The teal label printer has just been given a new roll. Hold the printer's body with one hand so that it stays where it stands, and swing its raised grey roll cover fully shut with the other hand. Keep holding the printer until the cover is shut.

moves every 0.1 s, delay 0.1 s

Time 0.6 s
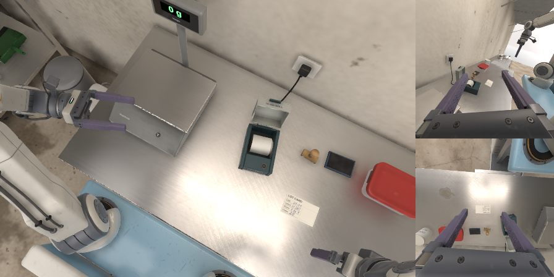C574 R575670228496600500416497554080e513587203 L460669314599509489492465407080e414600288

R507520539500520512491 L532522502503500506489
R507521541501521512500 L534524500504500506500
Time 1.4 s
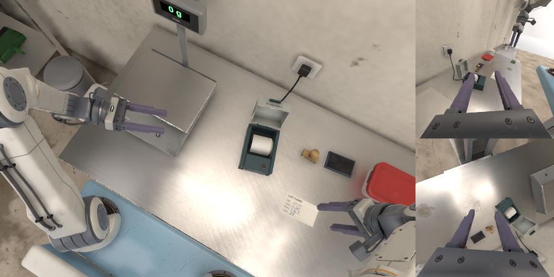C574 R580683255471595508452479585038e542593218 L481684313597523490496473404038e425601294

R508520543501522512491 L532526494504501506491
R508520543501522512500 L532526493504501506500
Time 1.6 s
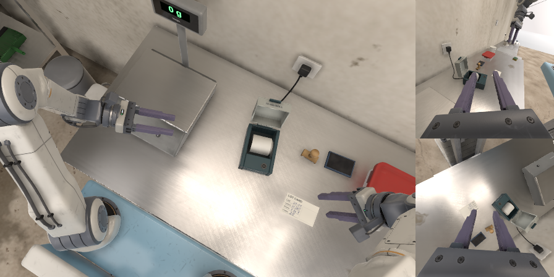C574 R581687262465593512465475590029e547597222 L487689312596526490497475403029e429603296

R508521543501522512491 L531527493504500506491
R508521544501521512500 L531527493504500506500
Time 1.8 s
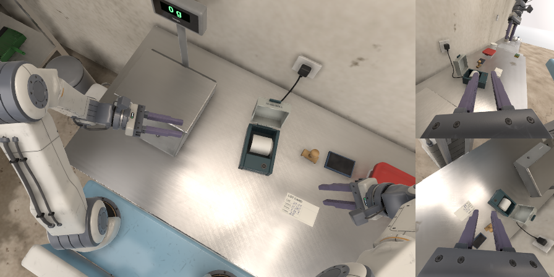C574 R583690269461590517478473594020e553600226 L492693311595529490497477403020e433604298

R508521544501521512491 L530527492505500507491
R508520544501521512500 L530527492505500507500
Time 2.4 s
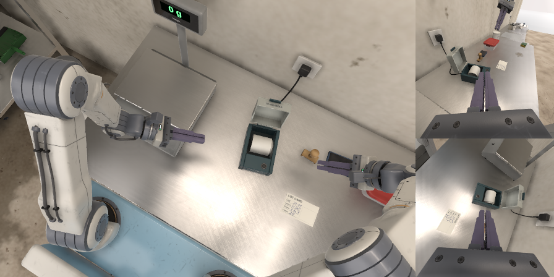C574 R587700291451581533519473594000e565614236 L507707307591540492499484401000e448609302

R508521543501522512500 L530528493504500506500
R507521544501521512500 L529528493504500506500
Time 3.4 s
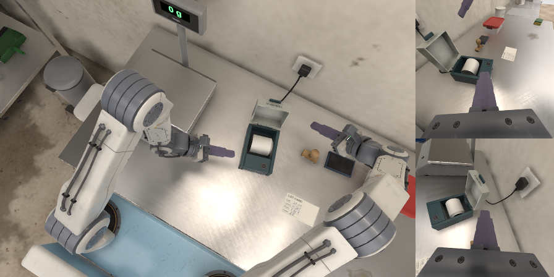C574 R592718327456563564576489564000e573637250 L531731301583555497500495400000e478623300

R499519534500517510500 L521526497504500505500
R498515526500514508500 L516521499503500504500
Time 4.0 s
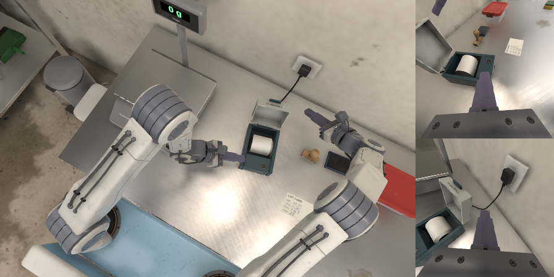C574 R592726339463558573589500545000e573643255 L539741300579561500500500400000e486628298

R500500500501501500500
hold
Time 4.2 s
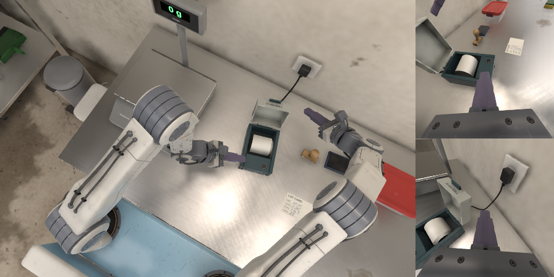C574 R592726340463558573589500545000e573643255 L539741300579561500500500400000e486629298

hold
R500500500500500500500
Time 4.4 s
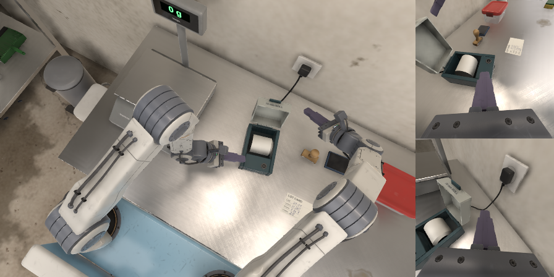C574 R592726340464557574590500544000e572643255 L539741300579561500500500400000e486629298

R499501502 L501501500
R494505508 L508507500
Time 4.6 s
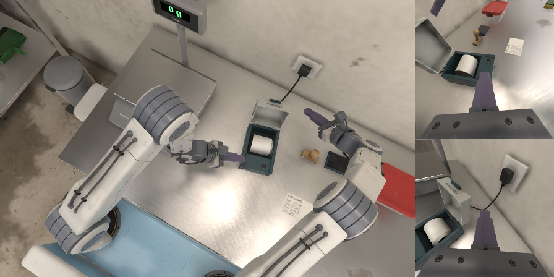C574 R592726340464557574590500544000e573643255 L539741300579561500500500400000e486629298

R489509516 L514514500
R483513522 L518521500
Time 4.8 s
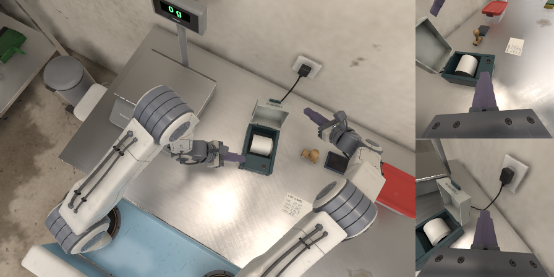C574 R591726341464557573590500544000e572644256 L540742300579561500500500400000e487630297

R479514523 L517524501
R478513520 L513521501
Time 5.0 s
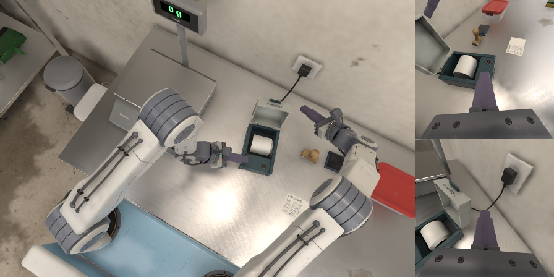C574 R588729345463557573589500545000e570647259 L543745300579561500500500400000e490634297

R479511515 L508516500
R483507510 L504512500
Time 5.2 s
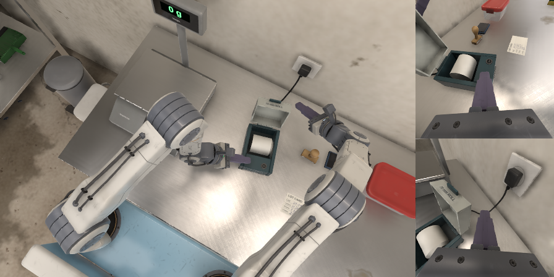C574 R585731348463557573590500545000e569648261 L545749300579561500500500400000e492637297

R488504504 L501510500
R491500499 L500508500
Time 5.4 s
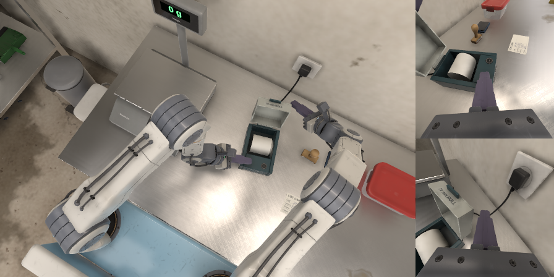C574 R582732350463557573590500545000e568648262 L546751300579561500500500400000e492639298

R493498494 L499506500
R494495488
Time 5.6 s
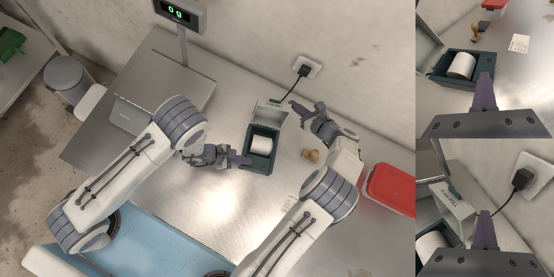C574 R581732349464557574590500544000e567646262 L546751300580560500500500400000e493640298

R495494483
R494492478499500500500
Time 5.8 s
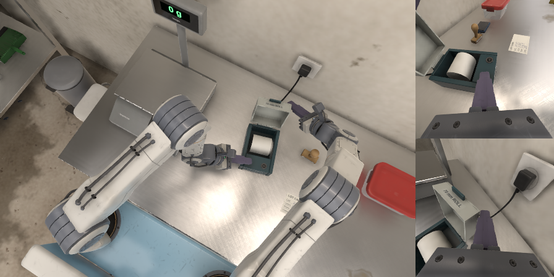C574 R580732348464557574590500544000e567645261 L546751300580560500500500400000e493640298

R493493473
R492495469498500499500
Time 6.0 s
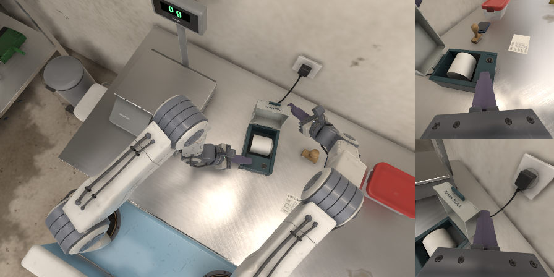C574 R579730344464557573590500544000e567640259 L546751300580560500500500400000e493640298

R491498466
R489501464498500499500
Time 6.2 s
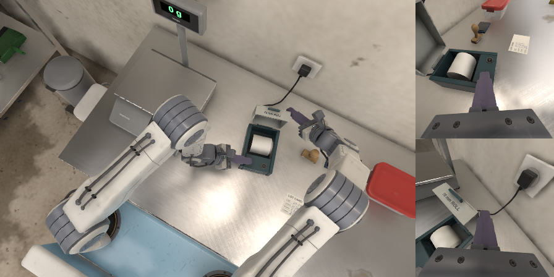C574 R577729339464558573590500544000e567636257 L546751300580560500500500400000e493640298

R487503463
R485505462498500500500
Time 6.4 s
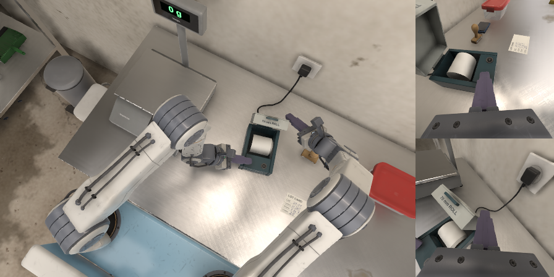C574 R576729333465559573590500544000e567632254 L546751300580560500500500400000e493640298

R485508462
R486511463
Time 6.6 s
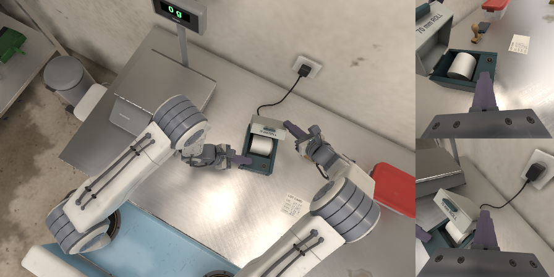C574 R573730326465560572590500544000e567630252 L546751300580560500500500400000e492640298

R487515465499499499500
R488517470
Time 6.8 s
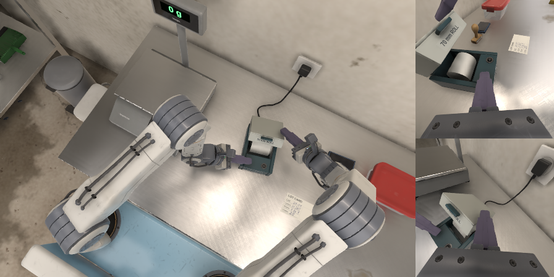C574 R571732320465560572590500544000e568629251 L546751300580560500500500400000e492640298

R489519474
R492519480499500500500
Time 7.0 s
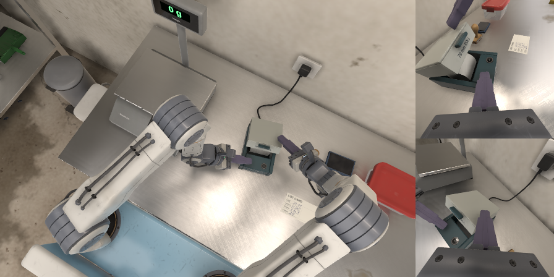C574 R569735315465561572590499544000e569629250 L546751300580560500500500400000e493640298

R495519485
R497517490
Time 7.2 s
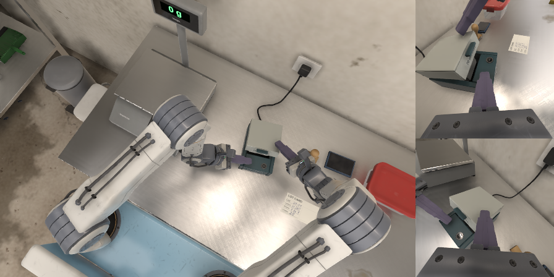C574 R567738312465561571590500544000e570631250 L546751300580560500500500400000e493640298

R499514494499500500500
R500512496
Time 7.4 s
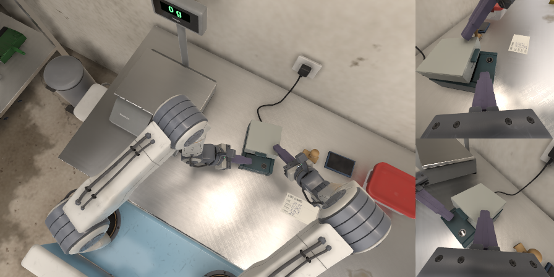C574 R567741310465561571590500544000e571633250 L546751300580560500500500400000e493640298

R500511498
R500513498
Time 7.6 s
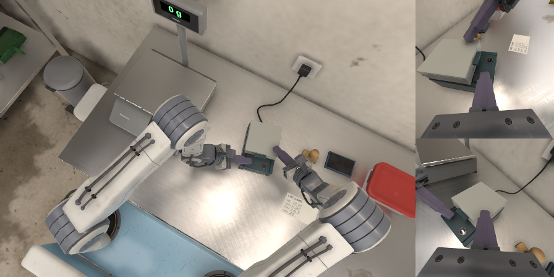C574 R567741310465560572590500544000e572633250 L546751300580560500500500400000e493640298

R500514498
hold
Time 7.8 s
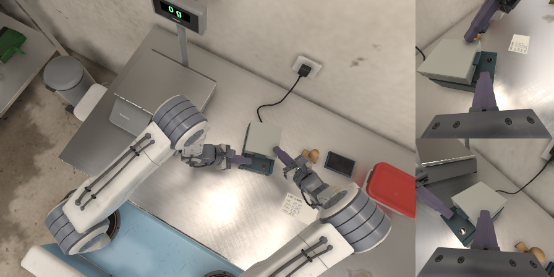C574 R567742310465560572590500544000e572634250 L546751300580560500500500400000e493640298

R499511499
hold
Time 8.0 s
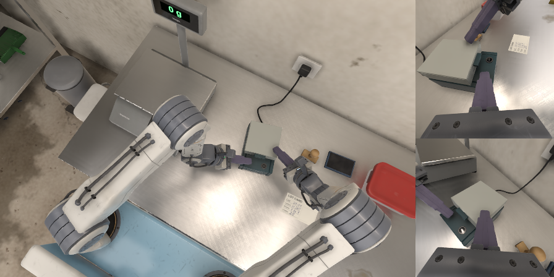C574 R567742310465559572590499544000e572635250 L546751300580560500500500400000e493640298

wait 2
R499505499
R499498498 L499504500
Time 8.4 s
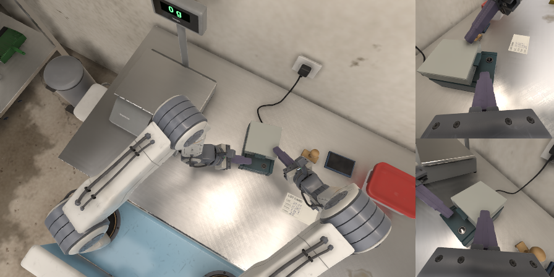C574 R567742310465559573590499544000e572635250 L546751300580560500500500400000e493640298

R501486494 L498498499
R504472491498500499524 L496489499
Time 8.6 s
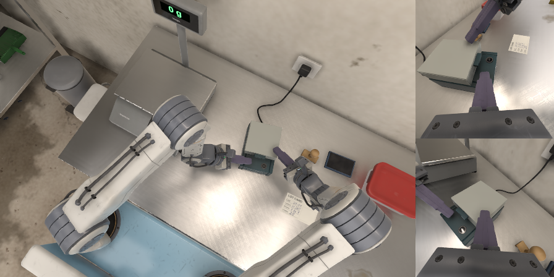C574 R567742309465561571590500544000e572633249 L546751300580560500500500400000e492640298

R508462486 L491474499
R509461481500500500540 L485459500500500501528
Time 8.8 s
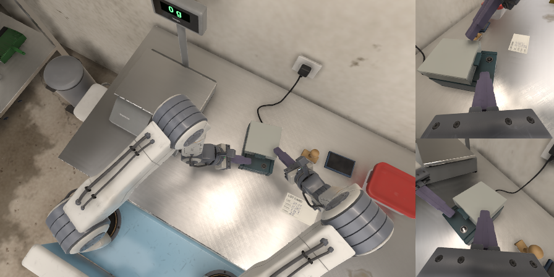C574 R568737308465561571590500544022e570627246 L545750300579561500500500400000e491637297

R511464478500500500540 L476454500
R512466475500500500531 L469455499500500500540
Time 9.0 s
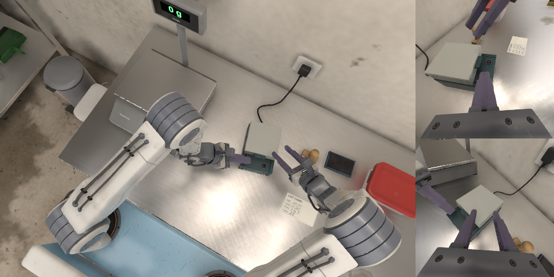C574 R569731305465561571590500544062e569622242 L543743300579561500500500400026e487629296

R514469472 L464459499500501500540
R514471472 L462463499500501500528
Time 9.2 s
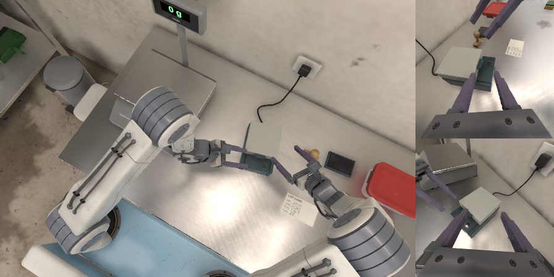C574 R571725300466561571590500544080e568618237 L538735300579561500500500400066e481622296

R512477475 L467470500500500500500
R509484481 L474479499
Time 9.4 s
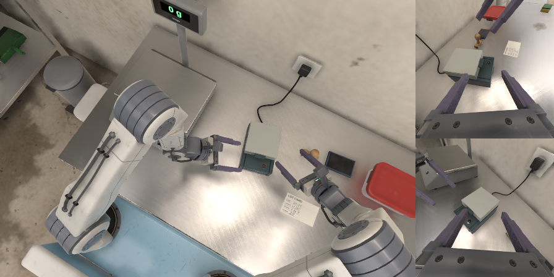C574 R574720296466561571590500544080e567615233 L531729300579561500500500400080e475616295

R505492489 L485489499
L493495500
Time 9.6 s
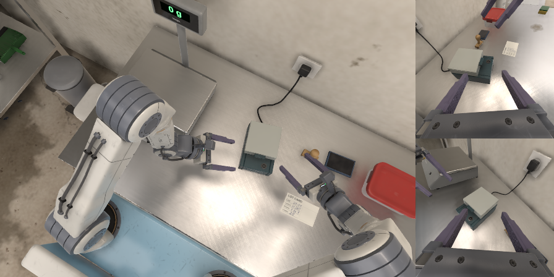C574 R575718292466561571590500544080e567613231 L527726300579561500500500400080e472613295

R501499499
hold
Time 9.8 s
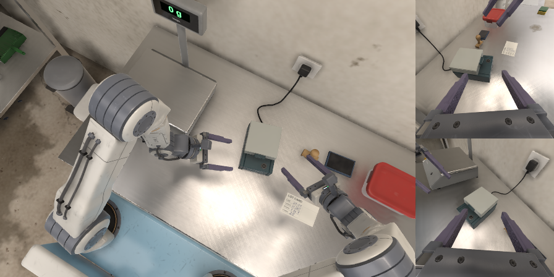C574 R575717292466561571590500544080e567613231 L526725300579561500500500400080e471613295

hold
R500500500
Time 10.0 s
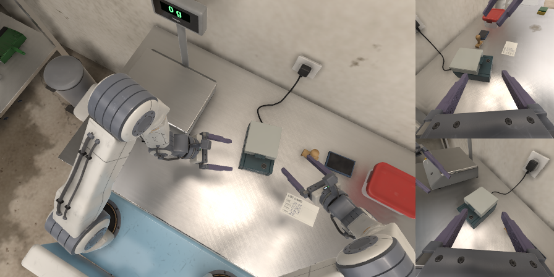C574 R576717292466561571590500544080e567613231 L526725300579561500500500400080e471613295

hold
hold
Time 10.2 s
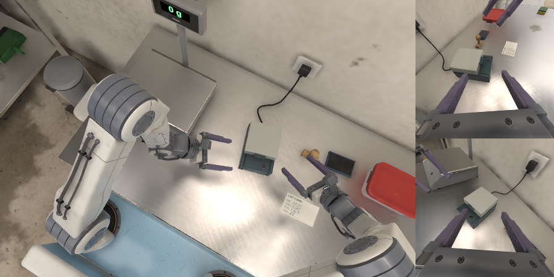C574 R576717292466561571590500544080e567613231 L526725300579561500500500400080e471613295

hold
hold
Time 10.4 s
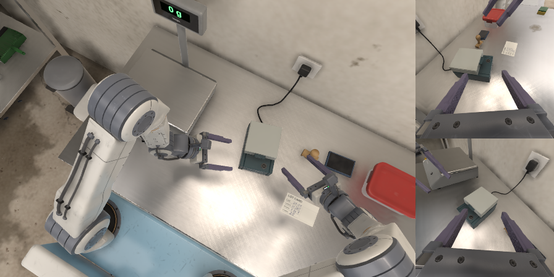C574 R576717292466561571590500544080e567613231 L526725300579561500500500400080e471613295

hold
hold
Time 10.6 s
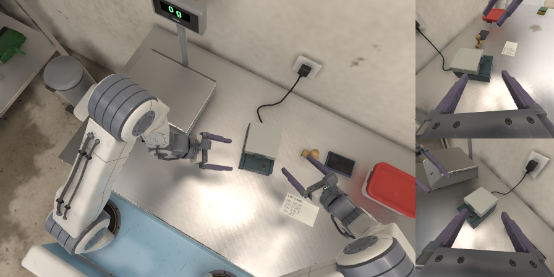C574 R576717292466561571590500544080e567613231 L526725300579561500500500400080e471613295

done
